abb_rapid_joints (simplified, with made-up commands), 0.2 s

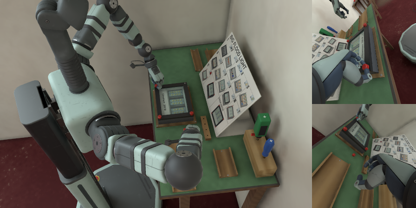R joints 147 57 9 137 14 5 -84, 372 -202 892, 0 0 -100, 62 78 0, 16, tips 14 19 91, 14 59 92, 6 36 62, -8 34 55. L joints 125 28 1 111 -21 -19 -100, 419 193 832, 1 0 -100, -12 99 0, 6, tips 14 -25 90, 15 -51 92, 5 -37 56, -8 -35 49. Torso joints 711. Base. Camera 39 -706 1869, 24 59 -77, 88 -46 -8
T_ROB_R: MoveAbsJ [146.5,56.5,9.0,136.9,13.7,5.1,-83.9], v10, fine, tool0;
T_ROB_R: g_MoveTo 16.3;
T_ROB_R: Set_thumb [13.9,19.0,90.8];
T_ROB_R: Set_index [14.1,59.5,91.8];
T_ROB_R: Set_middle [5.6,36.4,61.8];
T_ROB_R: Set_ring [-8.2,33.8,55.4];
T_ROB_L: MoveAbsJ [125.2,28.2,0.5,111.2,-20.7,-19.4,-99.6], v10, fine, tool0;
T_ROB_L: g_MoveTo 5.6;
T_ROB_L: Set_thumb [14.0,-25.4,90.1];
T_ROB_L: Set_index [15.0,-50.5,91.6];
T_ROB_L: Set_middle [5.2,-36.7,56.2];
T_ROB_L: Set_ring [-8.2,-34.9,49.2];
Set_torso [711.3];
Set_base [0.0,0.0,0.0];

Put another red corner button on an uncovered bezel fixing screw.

T_ROB_R: Set_thumb [13.8,19.2,90.7];
T_ROB_R: Set_index [14.1,59.5,91.7];
T_ROB_R: Set_middle [5.6,36.5,61.1];
T_ROB_R: Set_ring [-8.1,33.8,55.5];
T_ROB_L: MoveAbsJ [124.9,28.3,0.5,111.1,-20.8,-19.3,-99.7], v10, fine, tool0;
T_ROB_L: g_MoveTo 0.0;
T_ROB_L: Set_thumb [14.1,-28.8,88.6];
T_ROB_L: Set_index [15.9,-47.2,90.9];
T_ROB_L: Set_middle [5.2,-36.6,56.7];
T_ROB_L: Set_ring [-8.2,-34.9,49.1];
Set_base [0.0,0.1,0.0];
